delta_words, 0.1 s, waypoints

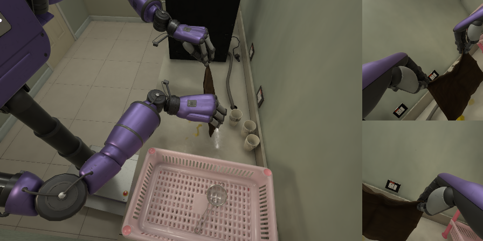R 176 753 547, 57 80 15, 82 -55 -18, 0, tips 25 69 218, 36 91 221, 7 89 218, -22 88 213, -48 91 191. L 139 680 877, 52 84 -17, -74 54 40, 0, tips 24 -74 217, 41 -84 219, 10 -91 219, -18 -75 98, -39 -73 89. Camera 1031, -1 83 56, 100 1 0

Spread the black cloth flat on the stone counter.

R right 7 up 1 near 1 tipnear 3 ccw 2 open 1t505535486i499478491m501494497 L right 7 down 18 away 5 ccw 1t506467486i495513494m499517491r500500500l501500500
